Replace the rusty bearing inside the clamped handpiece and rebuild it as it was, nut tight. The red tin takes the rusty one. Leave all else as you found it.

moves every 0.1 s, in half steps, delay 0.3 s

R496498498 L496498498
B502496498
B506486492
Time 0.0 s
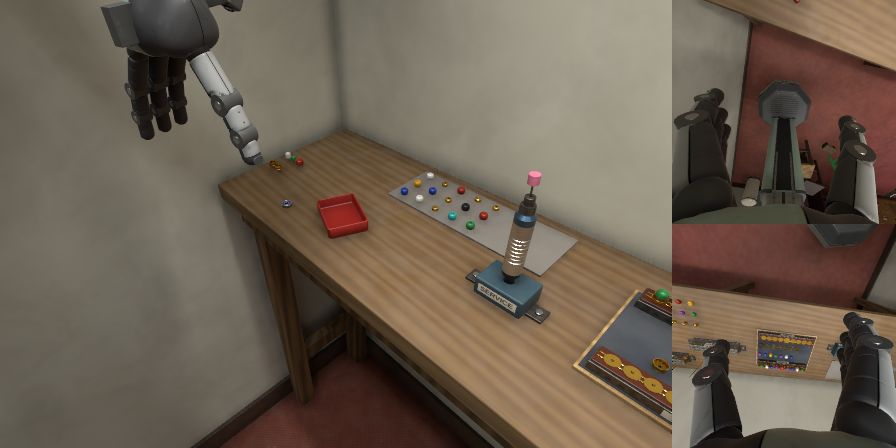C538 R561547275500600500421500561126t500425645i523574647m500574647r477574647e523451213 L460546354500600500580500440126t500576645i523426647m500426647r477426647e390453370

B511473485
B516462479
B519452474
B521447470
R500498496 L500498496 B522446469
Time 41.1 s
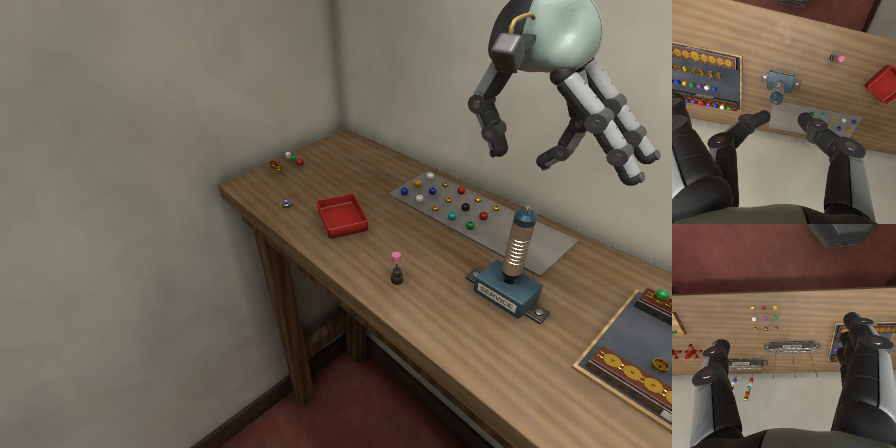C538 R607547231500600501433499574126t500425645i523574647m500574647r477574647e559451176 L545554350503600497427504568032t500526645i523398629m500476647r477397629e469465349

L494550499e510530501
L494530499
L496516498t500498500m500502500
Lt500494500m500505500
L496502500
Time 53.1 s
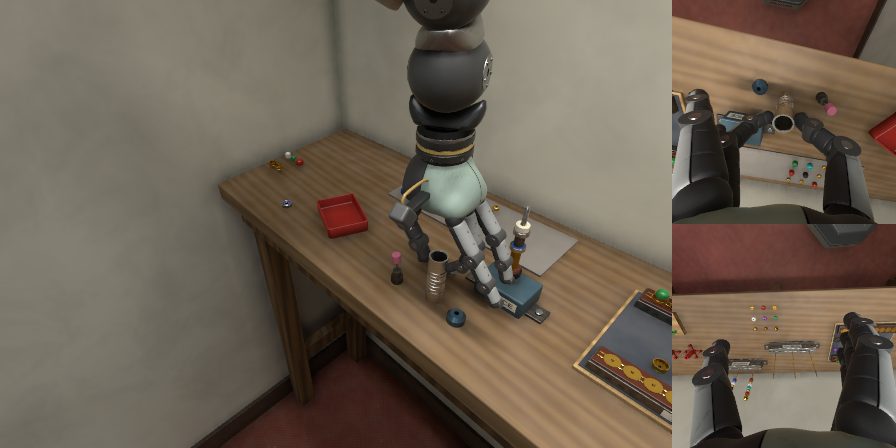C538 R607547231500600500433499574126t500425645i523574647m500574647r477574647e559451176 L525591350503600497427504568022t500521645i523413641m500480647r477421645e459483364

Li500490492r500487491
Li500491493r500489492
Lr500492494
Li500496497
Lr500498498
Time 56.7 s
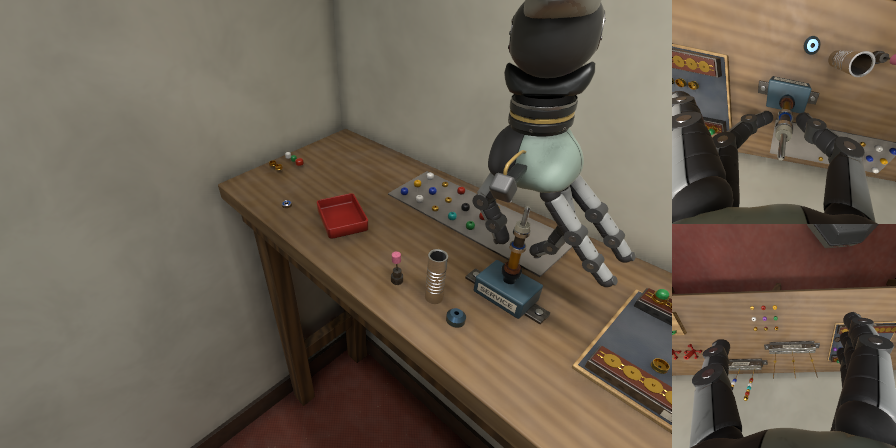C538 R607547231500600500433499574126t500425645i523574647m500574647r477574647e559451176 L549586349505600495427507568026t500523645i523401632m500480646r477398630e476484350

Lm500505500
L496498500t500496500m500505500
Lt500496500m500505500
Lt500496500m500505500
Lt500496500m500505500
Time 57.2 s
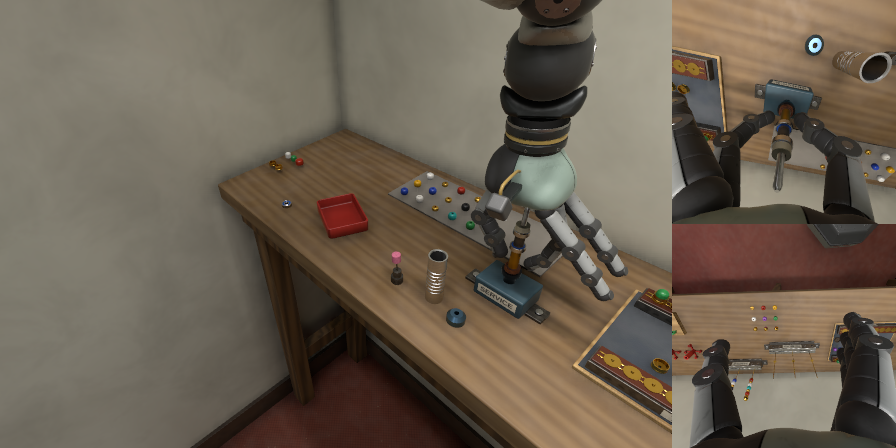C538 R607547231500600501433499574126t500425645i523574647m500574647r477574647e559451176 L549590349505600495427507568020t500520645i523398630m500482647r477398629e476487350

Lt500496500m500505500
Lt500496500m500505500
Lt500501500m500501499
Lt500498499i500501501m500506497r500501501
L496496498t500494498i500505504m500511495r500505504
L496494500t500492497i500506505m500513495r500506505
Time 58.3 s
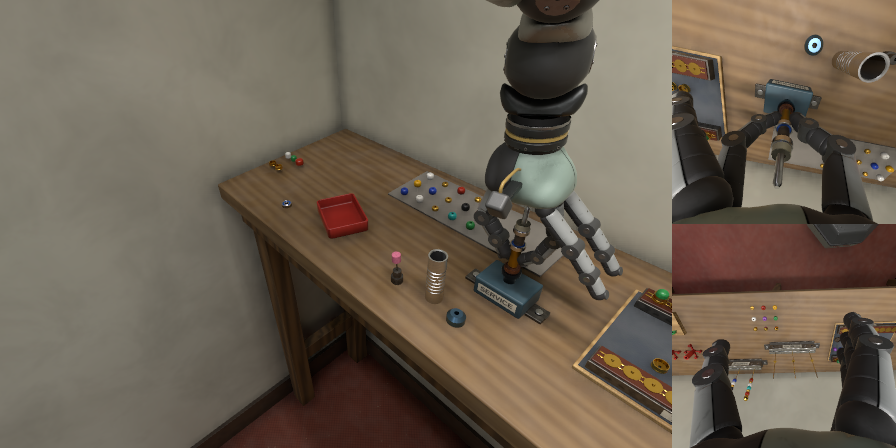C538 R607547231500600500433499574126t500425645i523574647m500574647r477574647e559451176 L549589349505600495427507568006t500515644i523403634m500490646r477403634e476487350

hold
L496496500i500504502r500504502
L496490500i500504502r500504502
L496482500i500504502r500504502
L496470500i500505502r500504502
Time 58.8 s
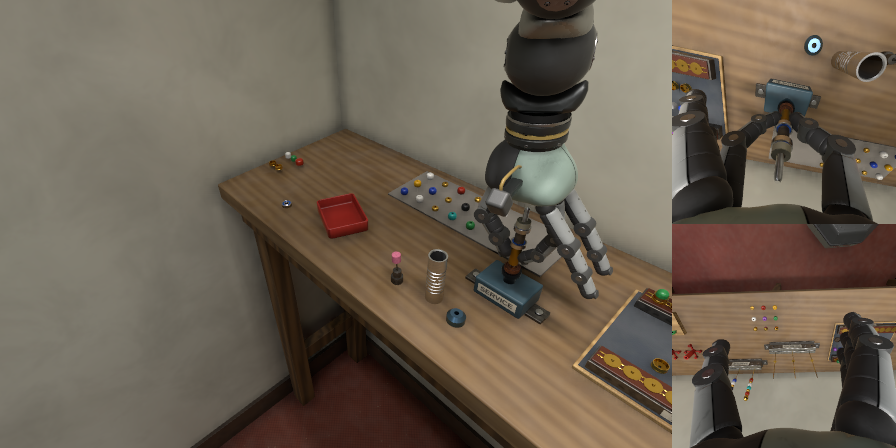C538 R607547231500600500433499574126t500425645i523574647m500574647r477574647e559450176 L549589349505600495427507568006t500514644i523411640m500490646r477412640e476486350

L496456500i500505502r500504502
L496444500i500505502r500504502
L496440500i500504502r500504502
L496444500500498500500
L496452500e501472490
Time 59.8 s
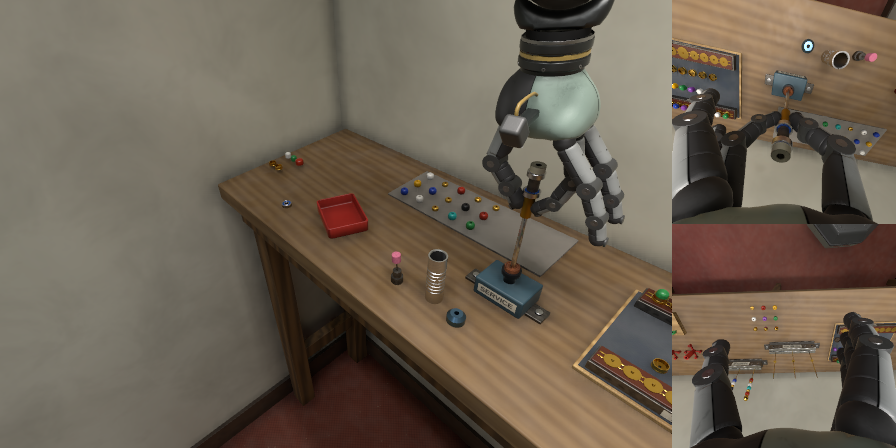C538 R607547231500600500433499574126t500425645i523574647m500574647r477574647e559451176 L549569349505600495427507568006t500514644i523422645m500490646r477421645e473474350

L488482467
L482506450
L479530436
L476550426
L475562424
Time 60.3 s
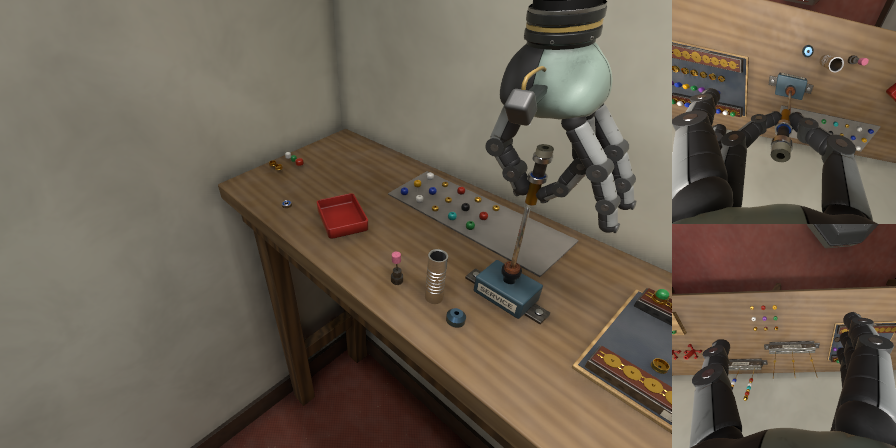C538 R607547231500600500433499574126t500425645i523574647m500574647r477574647e559451176 L548563345505600495427507568006t500514644i523422645m500490646r477421645e472470350

L476576430e518540496
L482584444
L486588463
L492584481
L495572494
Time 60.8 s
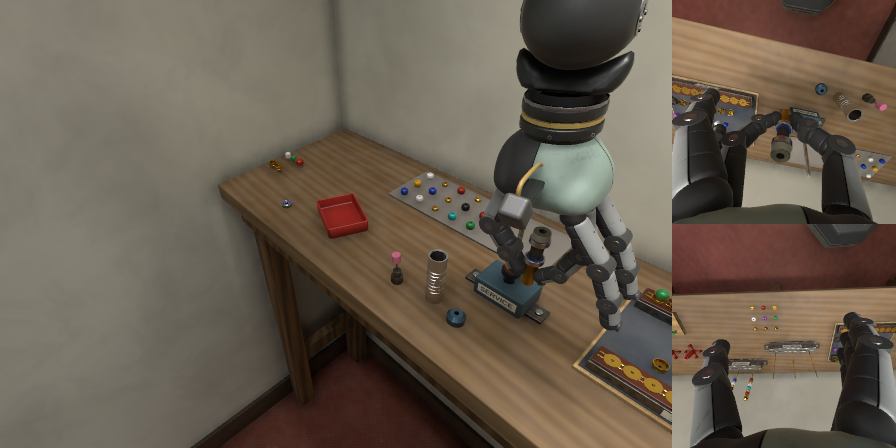C538 R607547231500600500433499574126t500425645i523574647m500574647r477574647e559451176 L543578326505600495427507568006t500514644i523422645m500490646r477421645e473478351

L496558500
L498542500
L496528498
L496516500e506508495
L498508500
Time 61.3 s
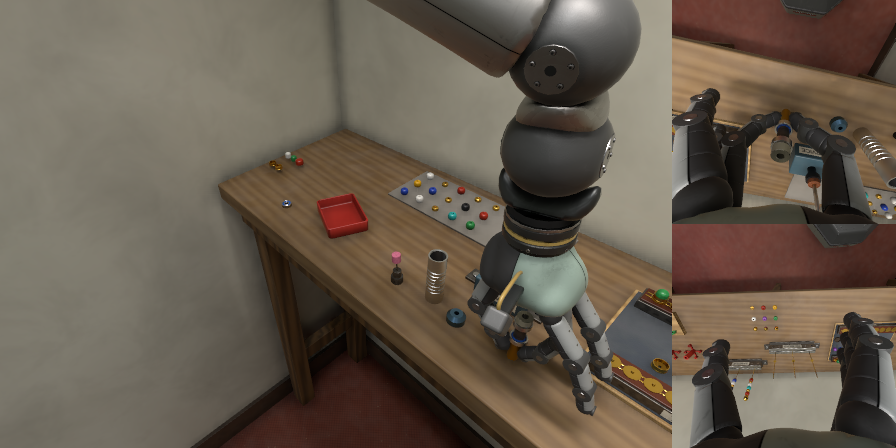C538 R607547231500600500433499574126t500425645i523574647m500574647r477574647e559450176 L542600321505600495427507568006t500514644i523422645m500490646r477421645e477492349

L498502500
hold
hold
Lt500496499m500506498
Lt500501500m500501500
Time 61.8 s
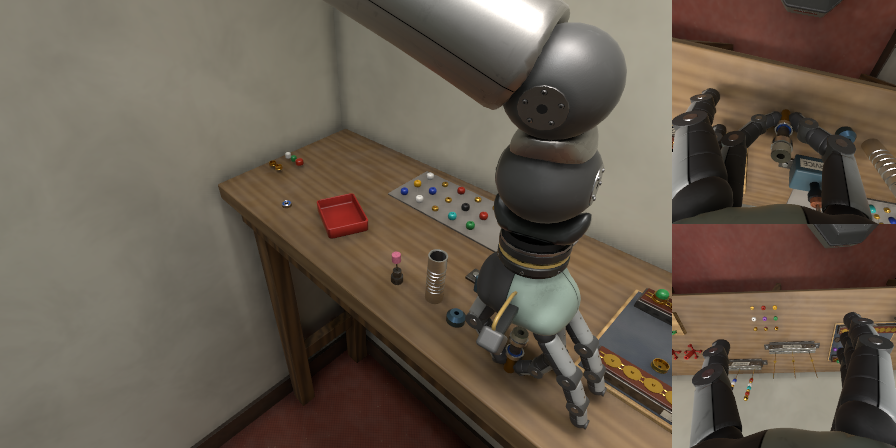C538 R607547231500600501433499574126t500425645i523574647m500574647r477574647e559450176 L542604321505600495427507568006t500514644i523422645m500490646r477421645e478494348

Lm500499500
Lt500501500
L498498500t500501500m500499500
Lt500501500
Lt500505500i500498499m500495500r500498499
Lt500509500i500487493m500490500r500488493
Lt500509500i500486492m500489500r500483490
Lt500506500i500486492r500482488
Li500487491r500488491
Li500489492r500493494
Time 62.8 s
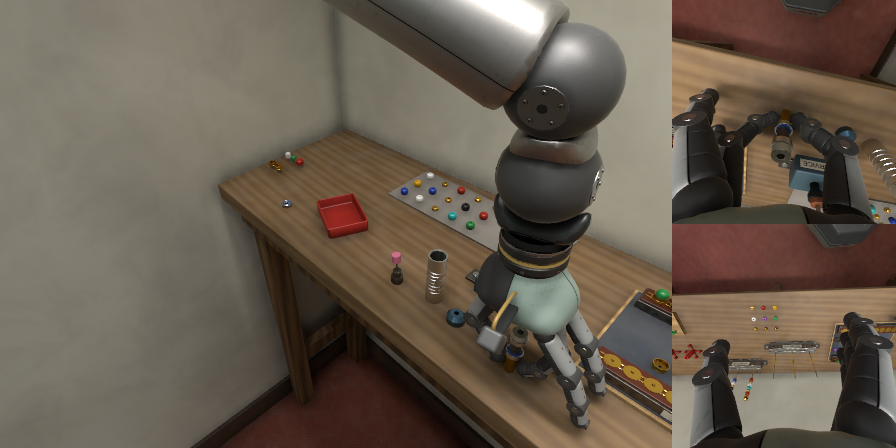C538 R607547231500600500433499574126t500425645i523574647m500574647r477574647e559450176 L542604321505600495427507568017t500519645i523419644m500484647r477418644e478494348

Li500492494r500495496
hold
hold
Li500499499
Li500498498
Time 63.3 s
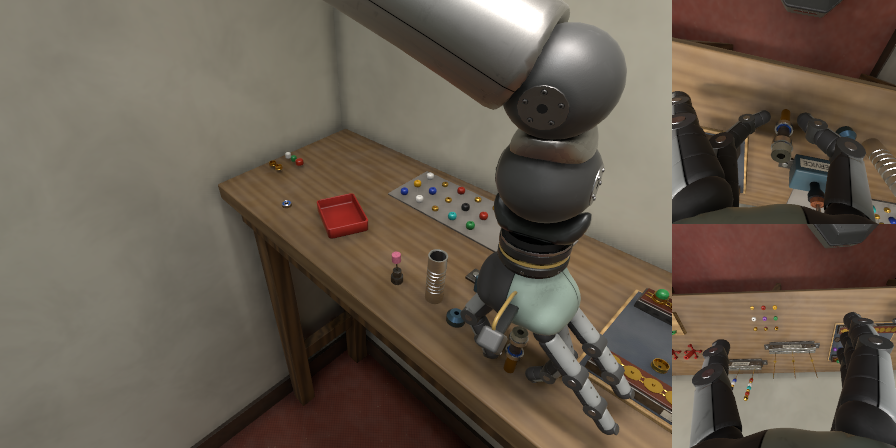C538 R607547231500600500433499574126t500425645i523574647m500574647r477574647e559450176 L542604321505600495427507568031t500525645i523398630m500476647r477398630e478494348

hold
L496492500t500499500i500498498m500503499
L496482500t500496499i500500499m500508498r500501501
L496466500t500499500i500498498m500502500r500500499
L498446500t500496499i500499499m500505499r500501501
L498424500t500500501i500496496m500497501r500499499
L496406498r500497497e488440501
L499400510r500498498e488434497
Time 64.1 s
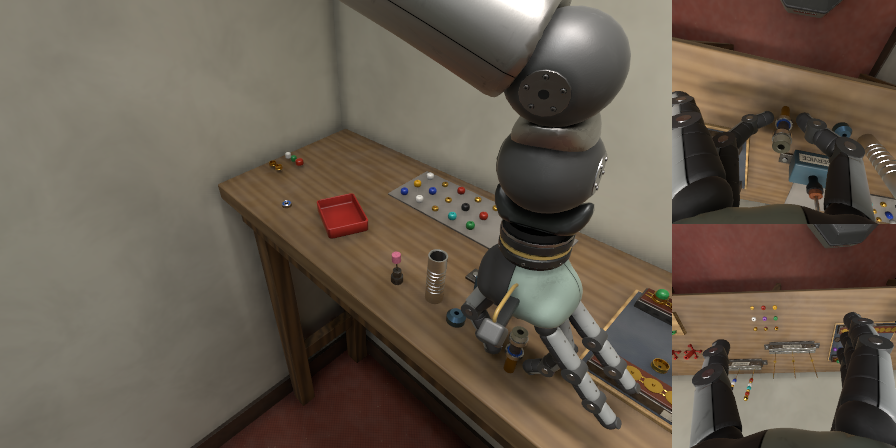C538 R607547231500600500433499574126t500425645i523574647m500574647r477574647e559450176 L542602321505600495427507568025t500524644i523401632m500481646r477398630e477492349

L505406528t500501500i500498498r500498498
L511414545500500502500r500497497
L515424563
L518426572502500502500i500495496
L517430575
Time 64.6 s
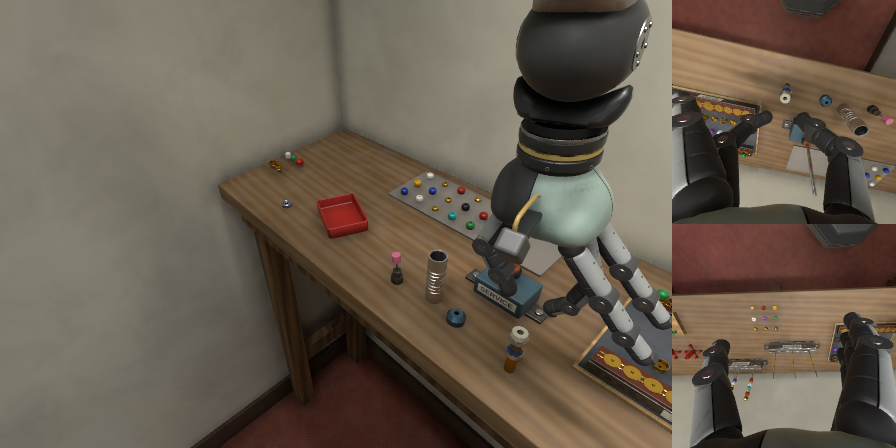C538 R607547231500600501433499574126t500425645i523574647m500574647r477574647e559451176 L542577324506600495427507568027t500523645i523402633m500479647r477400631e473477350

L518438570502500502500i500497497
L515458565502500502500i500497497
L509502547502500502500i500497497
L502558522i500497498
L498596504e519552504
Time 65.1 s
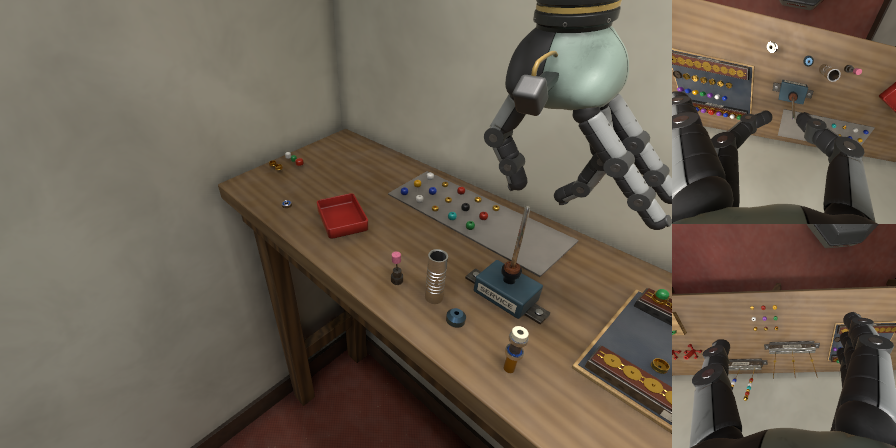C538 R607547231500600500433499574126t500425645i523574647m500574647r477574647e559451176 L548558343504600496427505568027t500524645i523400631m500479647r477399631e471467348

L496604500i500497497
L496600498
L496596498
L496580500
L496562500
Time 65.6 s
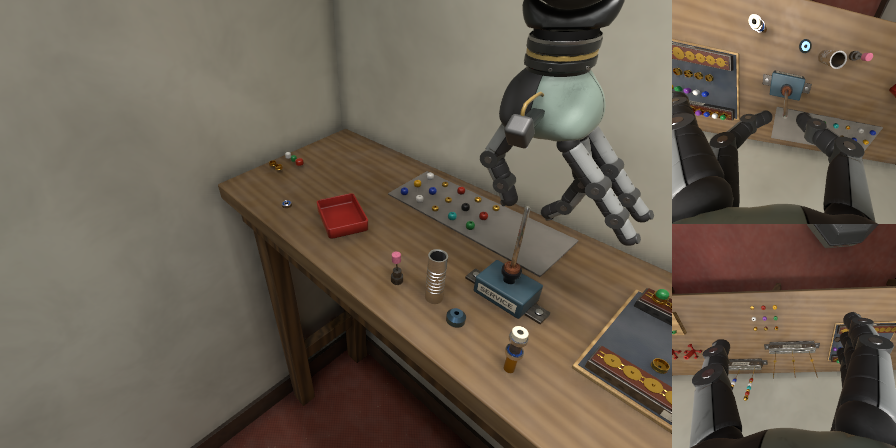C538 R607547231500600500433499574126t500425645i523574647m500574647r477574647e559450176 L549573349503600497427504568027t500524645i523399631m500479647r477399631e476476348

L498540500
L496524498
L496510498
hold
hold
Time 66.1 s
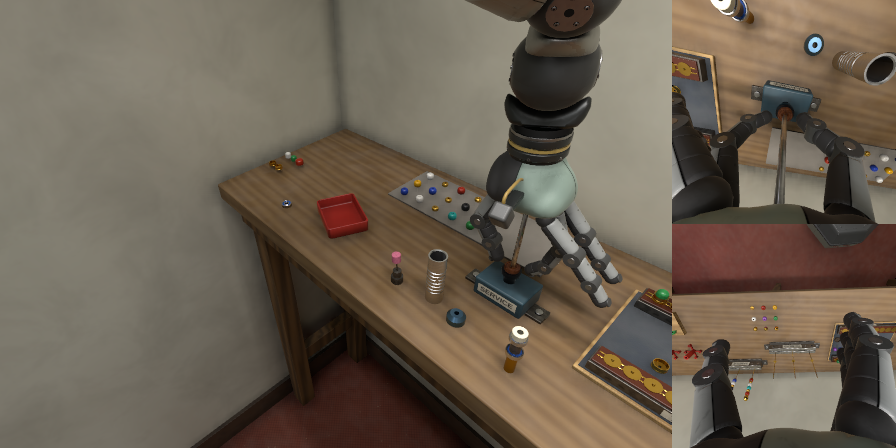C538 R607547231500600500433499574126t500425645i523574647m500574647r477574647e559450176 L549593349503600497427504568027t500524645i523397629m500479647r477399631e478489348

Lt500498500m500502500r500498498
Lt500495500m500505500
L498496500
Lt500495500m500505500
Lt500499500m500505500
Lt500501500m500505500
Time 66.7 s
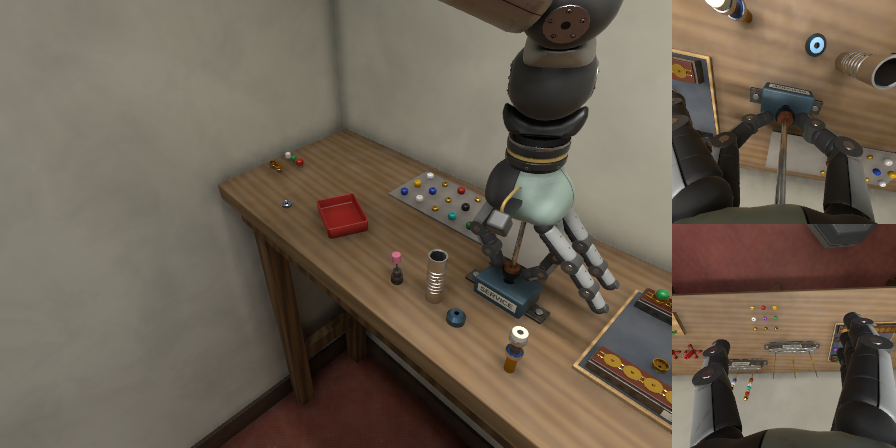C538 R607547231500600500433499574126t500425645i523574647m500574647r477574647e559450176 L549595349503600497427504568023t500521645i523397629m500481647r477400632e478490348

Lt500499500m500501500
Lt500493498i500502502m500507497r500498498
Li500505504m500507497r500501500
Lt500492498i500506505m500507497r500501501
L496498500i500506505r500501501
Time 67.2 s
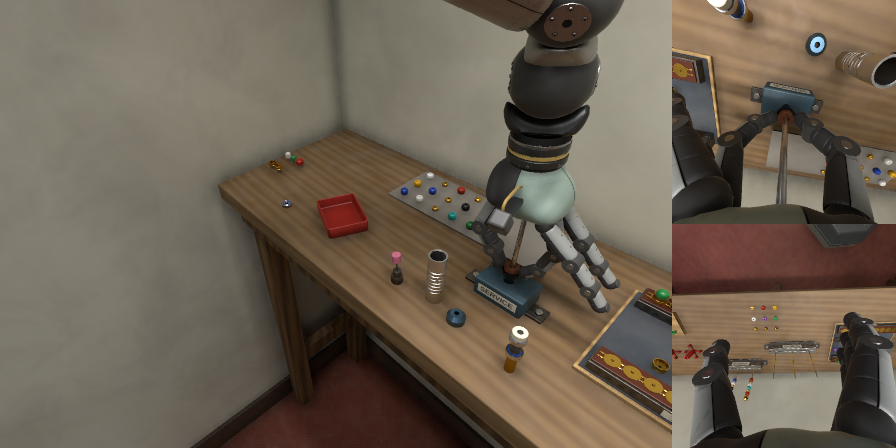C538 R607547231500600500433499574126t500425645i523574647m500574647r477574647e559450176 L549594349503600497427504568017t500521645i523397629m500485647r477400632e479490348

L496496500t500493498i500506504m500508497
L496494498t500493497i500506505m500510496r500501501
L496492498t500492497i500507504m500512496r500503502
L496490500t500491497i500507504m500513495
L496490500i500504503m500514495r500503502
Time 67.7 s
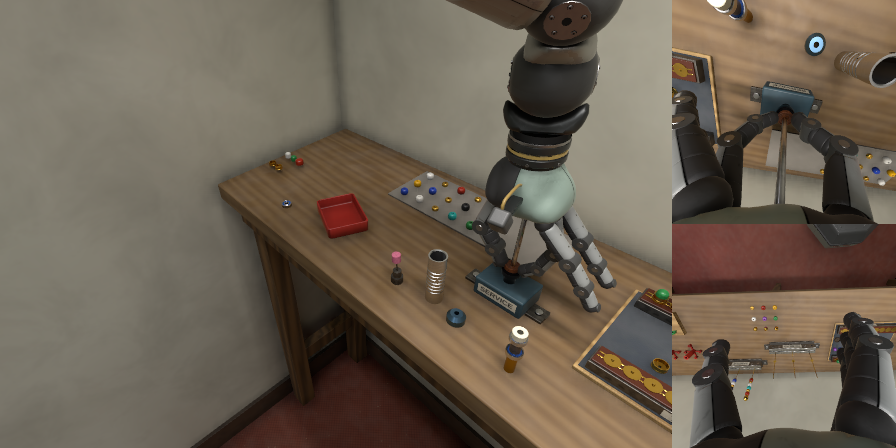C538 R607547231500600500433499574126t500425645i523574647m500574647r477574647e559450176 L549594349503600497427504568013t500517645i523406636m500486646r477403634e478490348

Lt500490496i500505503m500515493r500505503
L498496498t500489496i500506503m500517493r500507504
Lt500488495i500504502m500518492r500507504
Li500505502r500507504
L496496500i500504502r500507504
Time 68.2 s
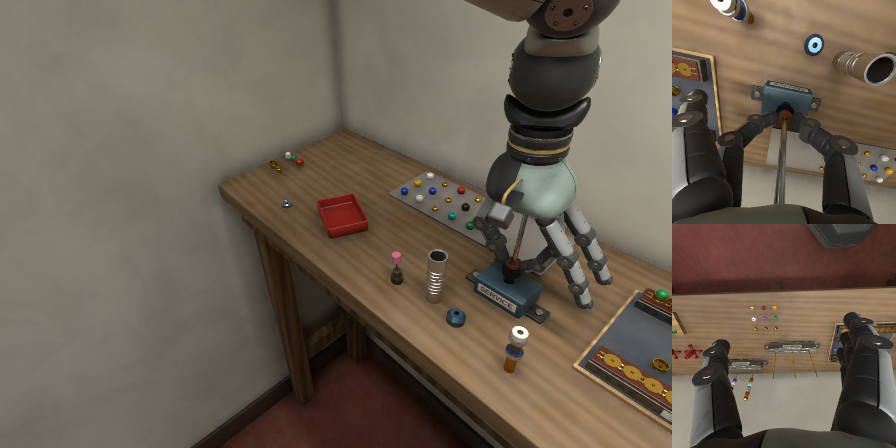C538 R607547231500600500433499574126t500425645i523574647m500574647r477574647e559450176 L549592349503600497427504568012t500517644i523413641m500487646r477408638e478489348

L496486500i500505502r500507504
L496472498
L496450498i500502501r500504502e498466496
L496426500
L496404500
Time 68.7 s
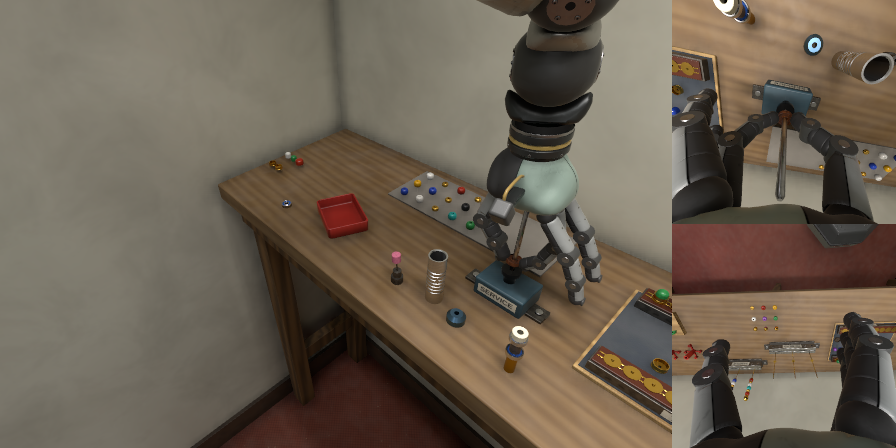C538 R607547231500600500433499574126t500425645i523574647m500574647r477574647e559450176 L549590349503600497427504568012t500517644i523421644m500487646r477419644e478488348

L496394500
L494392503
L489398507
L463440530500502500500
L438488553500504500500e452480538
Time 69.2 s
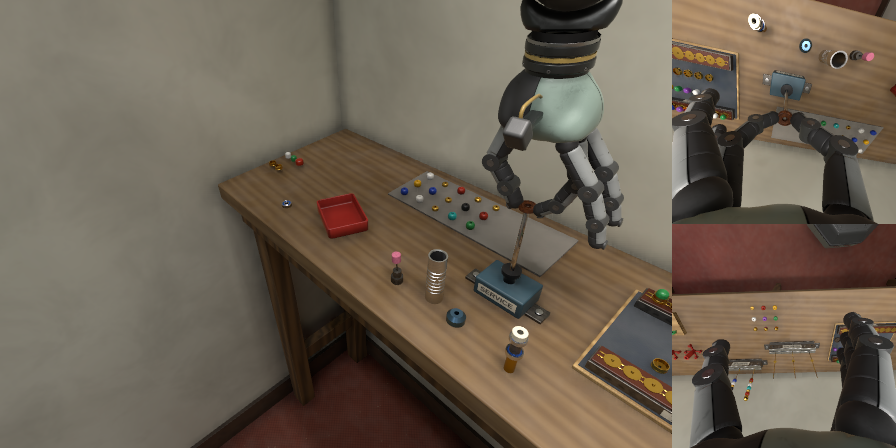C538 R607547231500600500433499574126t500425645i523574647m500574647r477574647e559450176 L549570349503600497427504568012t500517644i523422645m500487646r477421645e475475348

L425526565500504500500
L423544565500504500500
L425554563500504502500
L427554563500504500500
L427552563500504500500
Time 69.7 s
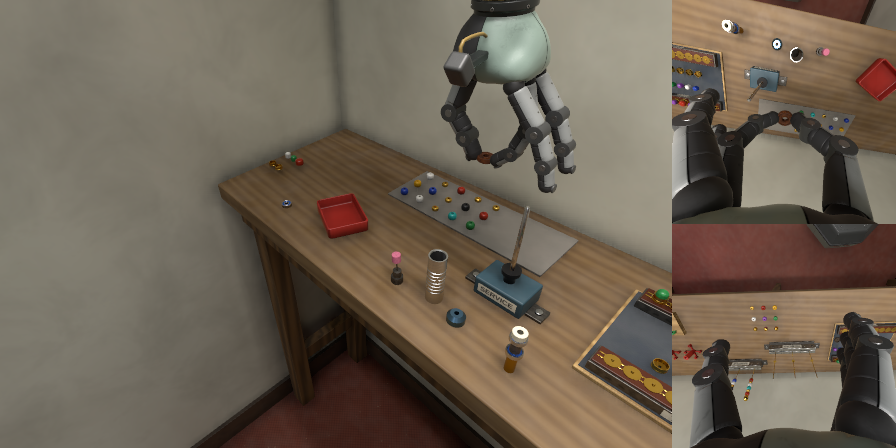C538 R606547231500600500433499574126t500425645i523574647m500574647r477574647e559451176 L536560360504600497428504570012t500517644i523422645m500487646r477421645e463466355

L425554563500504500500
L425552565500504500500e448538536
L427552565500504500500e448546534
L425554565500504500500e445552532
L428552560500504500500e452540524
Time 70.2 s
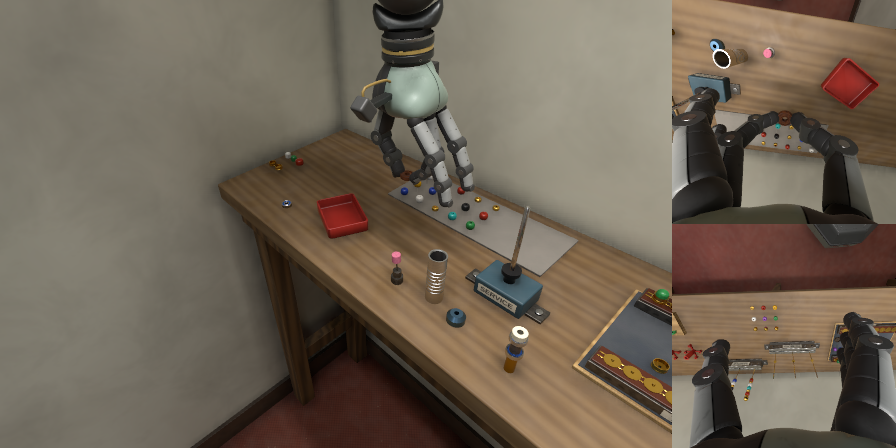C538 R607547231500600501433499574126t500425645i523574647m500574647r477574647e559451176 L517576377503600497431504573012t500517644i523422645m500487646r477421645e447473368

L436550554500504500500e462532516
L448544542502504500500e469538514
L467534528e485532508
L485524512e500520502
L494512503
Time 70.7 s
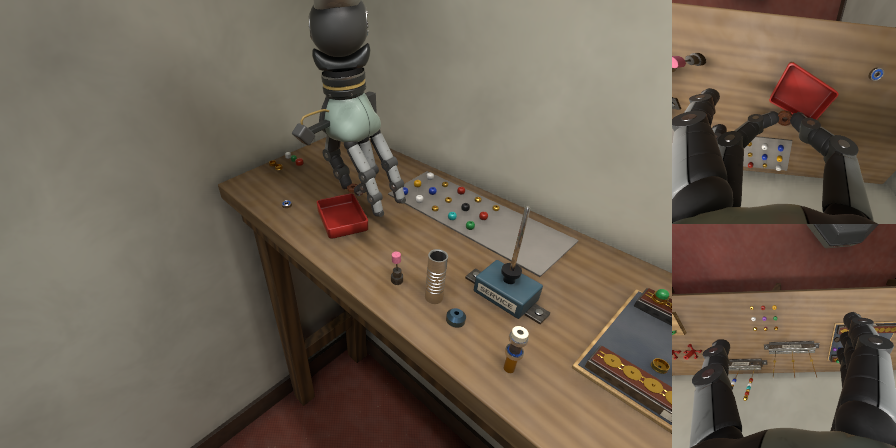C538 R606547231500600500433499574126t500425645i523574647m500574647r477574647e559451176 L498590394503600497434504575012t500517644i523422645m500487646r477421645e433484375

hold
hold
hold
hold
hold
hold
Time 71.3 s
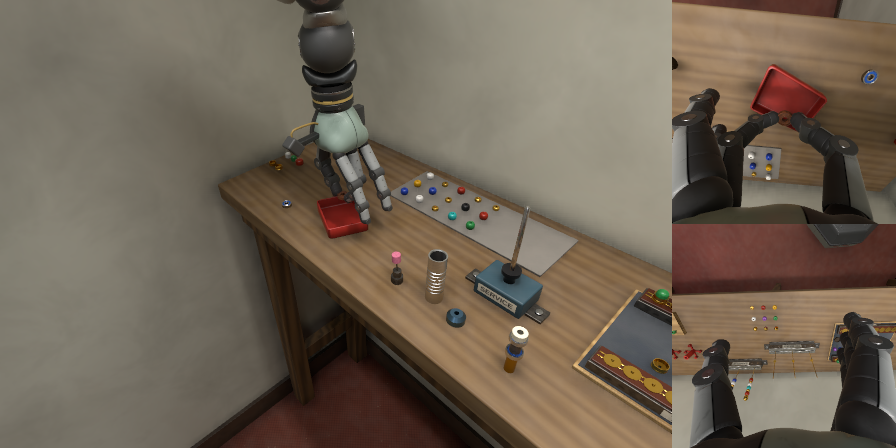C538 R607547231500600500433499574126t500425645i523574647m500574647r477574647e559451176 L495595396503600497435504576012t500517644i523422645m500487646r477421645e430489377

L500498498
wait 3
L494510499
L492520499
L492534499
L494540499
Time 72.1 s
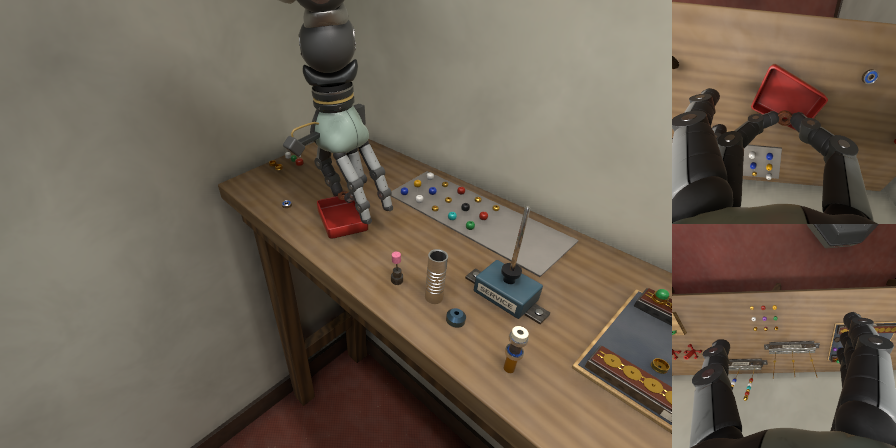C538 R607547231500600500433499574126t500425645i523574647m500574647r477574647e559451176 L495595396503600497435504576012t500517644i523422645m500487646r477421645e430489377

L496532498
L496520500t500491497m500514495r500501500
L498508500t500497499m500505498
Lt500501500m500499500r500499500
Lr500499500
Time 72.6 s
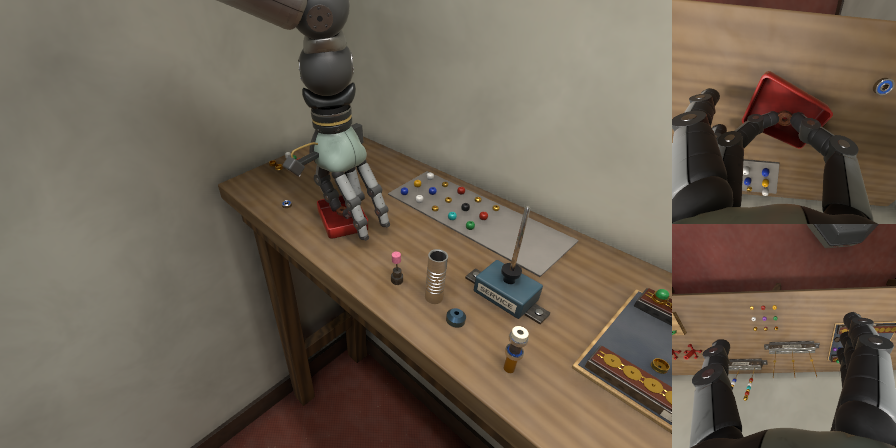C538 R607547231500600500433499574126t500425645i523574647m500574647r477574647e559451176 L494603396503600497435504576012t500517644i523422645m500487646r477421645e431494377

L498496498t500501500
L498488498t500501500m500500499
L498478498t500503500m500498500
L498460500t500504500m500497500
L498448500
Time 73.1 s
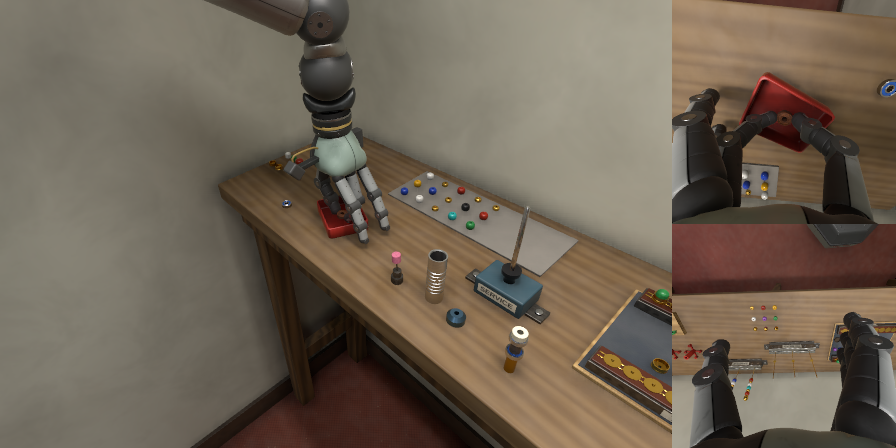C538 R606547231500600500433499574126t500425645i523574647m500574647r477574647e559451176 L494604396503600497435504576016t500518645i523422645m500485647r477421645e431494377

L498456498t500501500i500488494m500497500r500489494
L498468498i500483491m500497500r500486492
Li500482489r500486492
L498494500i500488492r500488491
Li500492493r500490492
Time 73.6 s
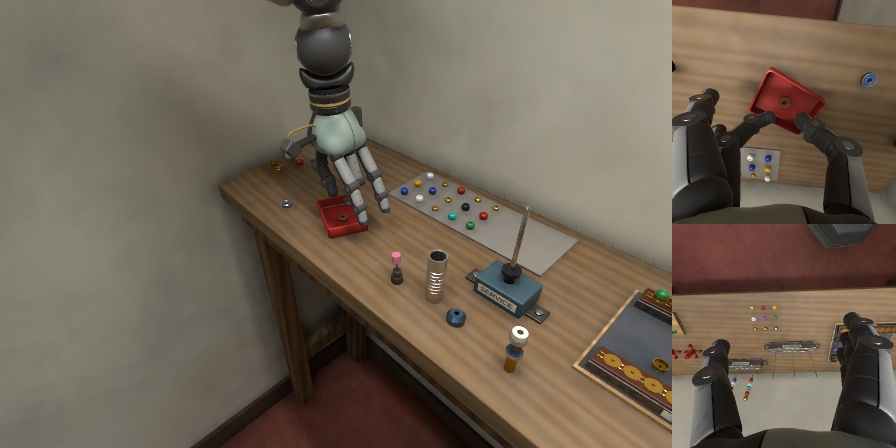C538 R606547231500600500433499574126t500425645i523574647m500574647r477574647e559451176 L494595396503600497435504576022t500522645i523420644m500482646r477419644e428489377

Lt500501500i500494494r500493494
Li500496497r500496497
Lt500508503m500492503r500496497
Lt500525506m500475505
Lt500539504i500499500m500458503r500497497
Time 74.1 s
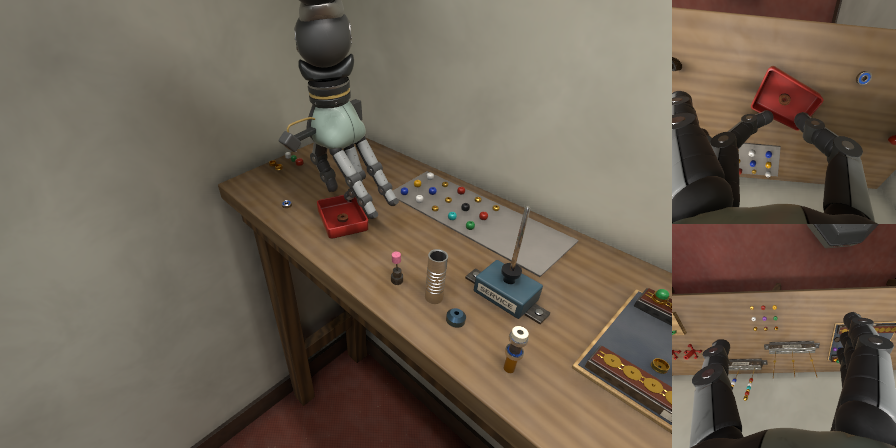C538 R607547231500600500433499574126t500425645i523574647m500574647r477574647e559451176 L494593396503600497435504576024t500522645i523400632m500480646r477403634e428489377

Lt500544498m500455497r500497497
Lm500468495r500496497
Lt500519496
Lt500512497i500499499r500497497
Lr500499499
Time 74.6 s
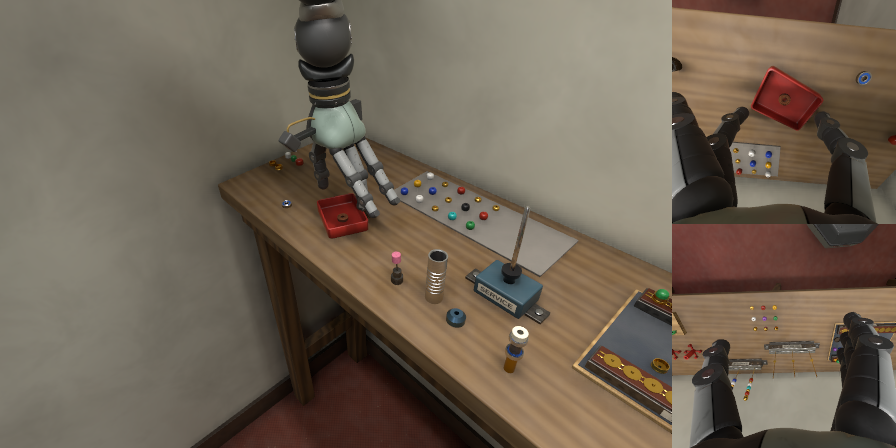C538 R607547231500600500433499574126t500425645i523574647m500574647r477574647e559451176 L494593396503600497435504576094t500554650i523397629m500442651r477400632e428489377

L496498500500502500500t500502499i500499499m500501500
L488494503500506500500t500496499m500505500
L479490510500514500500t500492499m500508500
L462482518500526500500t500490499m500510499
L445472528500538500500t500490499m500510499
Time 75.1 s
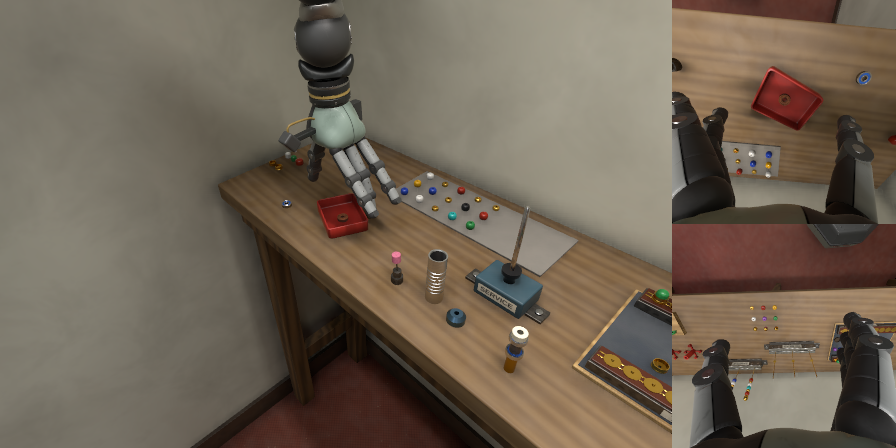C538 R607547231500600500433499574126t500425645i523574647m500574647r477574647e559451176 L494593396503600497435504576126t500575646i523399630m500426647r477397629e428489377

L426464541502550500500t500491500m500510500e446482504
L418466543502556500500t500493500m500510500e444484502
L424500539502552502500t500494500m500511500e456506503
L439534533502544502500t500494500m500512500e476530505
L466560518500526502500t500493499m500512496e494538505
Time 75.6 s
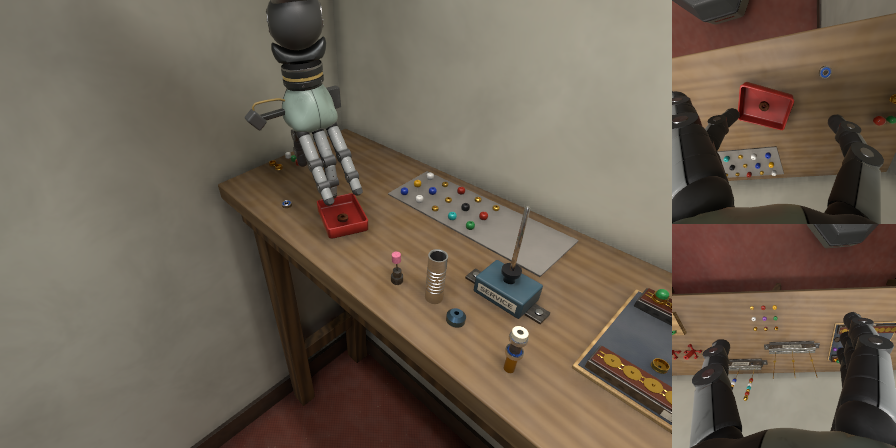C538 R607547231500600500433499574126t500425645i523574647m500574647r477574647e559451176 L482587403502600497460503592103t500562645i523399631m500441647r477397629e418485378

L489566505t500493500m500512492e507546505
L500552498t500492500m500511488
L500530498t500492498m500510487
L498512498t500491495m500510491
Lt500491492m500510496
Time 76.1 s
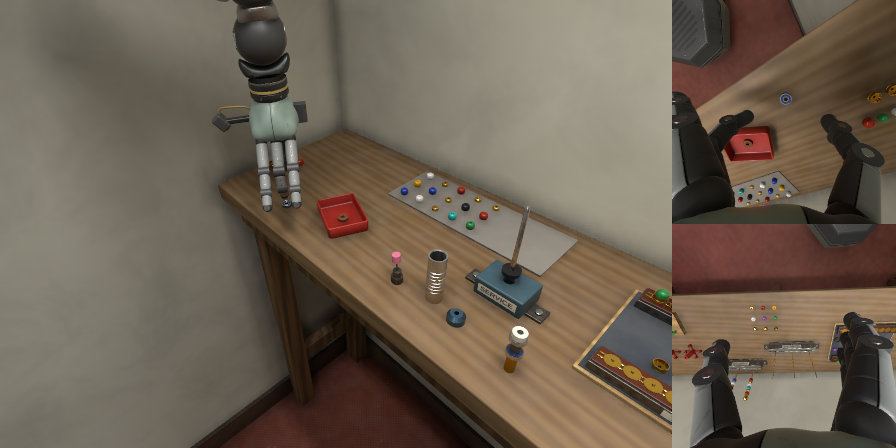C538 R606547231500600500433500574126t500425645i523574647m500574647r477574647e559451176 L469596410500600497491503600076t500553645i523399631m500459643r477397629e411491379

L498498498t500491489m500508499
Lt500490488
Lt500490491
Lt500491495
Lt500493498
